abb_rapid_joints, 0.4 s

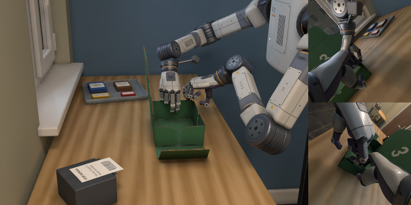R joints 53 47 -71 106 87 -58 -41, 455 -105 44, 2 0 -100, 2 100 0, 4, tips 16 37 121, 25 56 125, 6 56 124, -10 43 56, -22 42 51. L joints 29 13 -77 124 -14 -87 60, 383 -94 69, 27 -14 -95, -89 35 -31, 22, tips 16 -19 106, 16 -70 110, 7 -43 74, -10 -40 66, -21 -39 60. Torso joints 739. Base. Camera 620 1270 579, -6 -94 -35, -100 7 0
T_ROB_R: MoveAbsJ [52.8,47.2,-70.6,106.1,86.5,-57.5,-40.9], vmax, fine, tool0;
T_ROB_R: g_MoveTo 3.6;
T_ROB_R: Set_thumb [16.0,37.4,121.1];
T_ROB_R: Set_index [25.0,55.5,124.6];
T_ROB_R: Set_middle [6.3,56.3,123.7];
T_ROB_R: Set_ring [-9.8,43.4,55.5];
T_ROB_R: Set_little [-22.3,41.6,51.2];
T_ROB_L: MoveAbsJ [29.4,13.2,-77.3,123.5,-14.3,-86.9,60.2], vmax, fine, tool0;
T_ROB_L: g_MoveTo 22.4;
T_ROB_L: Set_thumb [16.5,-19.3,106.3];
T_ROB_L: Set_index [16.5,-70.2,110.0];
T_ROB_L: Set_middle [6.6,-43.2,73.7];
T_ROB_L: Set_ring [-9.7,-39.9,65.9];
T_ROB_L: Set_little [-21.3,-39.0,59.8];
Set_torso [739.3];
Set_base [0.0,0.0,0.0];

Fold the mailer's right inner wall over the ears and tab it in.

T_ROB_R: MoveAbsJ [55.4,42.1,-69.5,94.0,91.5,-60.7,-49.6], vmax, fine, tool0;
T_ROB_R: g_MoveTo 0.0;
T_ROB_R: Set_thumb [18.8,63.3,109.0];
T_ROB_R: Set_index [20.1,40.5,117.2];
T_ROB_R: Set_middle [5.4,43.7,116.1];
T_ROB_R: Set_ring [-9.9,43.3,55.5];
T_ROB_R: Set_little [-21.8,41.7,51.6];
T_ROB_L: MoveAbsJ [33.0,12.0,-73.3,115.8,-8.9,-82.3,59.5], vmax, fine, tool0;
T_ROB_L: g_MoveTo 26.1;
T_ROB_L: Set_thumb [16.2,-19.5,105.5];
T_ROB_L: Set_index [15.5,-77.6,111.4];
T_ROB_L: Set_middle [6.6,-43.7,73.5];
T_ROB_L: Set_ring [-9.8,-40.6,65.3];
T_ROB_L: Set_little [-20.9,-39.2,59.1];
Set_base [0.0,0.1,0.0];
